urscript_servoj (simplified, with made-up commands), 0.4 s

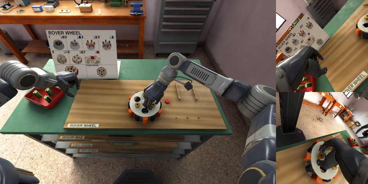R joints 31 73 -88 73 110 -83 -86, 449 -75 96, 0 1 -100, -57 82 1, 30, tips 15 24 125, 24 69 125, 6 69 125, -10 40 65, -21 39 59. L joints 79 82 -90 109 72 -57 17, 474 297 173, 0 0 -100, -96 26 0, 17, tips 15 -25 124, 15 -69 126, 6 -43 74, -10 -40 66, -21 -39 59. Torso joints 603. Base. Head 0 52. Camera 109 1 637, 61 0 -79, 0 -100 0
right: servoj([0.5477, 1.2676, -1.5344, 1.2764, 1.9205, -1.4510, -1.5057])
right: rq_move(176)
right: set_thumb([0.015, 0.024, 0.125])
right: set_index([0.024, 0.069, 0.125])
right: set_middle([0.006, 0.069, 0.125])
right: set_ring([-0.010, 0.040, 0.065])
right: set_little([-0.021, 0.039, 0.059])
left: servoj([1.3848, 1.4388, -1.5642, 1.9085, 1.2615, -0.9952, 0.3036])
left: rq_move(211)
left: set_thumb([0.015, -0.025, 0.124])
left: set_index([0.015, -0.069, 0.126])
left: set_middle([0.006, -0.043, 0.074])
left: set_ring([-0.010, -0.040, 0.066])
left: set_little([-0.021, -0.039, 0.059])
set_torso([0.603])
set_base([0.000, 0.000, 0.0000])
set_head([0.0015, 0.9074])

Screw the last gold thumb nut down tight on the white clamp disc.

right: servoj([0.2319, 1.3674, -1.6095, 0.9811, 1.9367, -1.8250, -2.1901])
right: rq_move(208)
right: set_thumb([0.015, 0.030, 0.125])
right: set_index([0.024, 0.064, 0.125])
right: set_middle([0.006, 0.062, 0.125])
right: set_ring([-0.010, 0.040, 0.066])
left: servoj([1.3872, 1.4382, -1.5647, 1.9115, 1.2607, -0.9948, 0.3043])
left: rq_move(210)
left: set_thumb([0.014, -0.025, 0.124])
left: set_middle([0.006, -0.043, 0.075])
left: set_ring([-0.010, -0.041, 0.066])
left: set_little([-0.021, -0.039, 0.060])
set_base([0.000, 0.000, 0.0001])
set_head([0.0028, 0.9068])
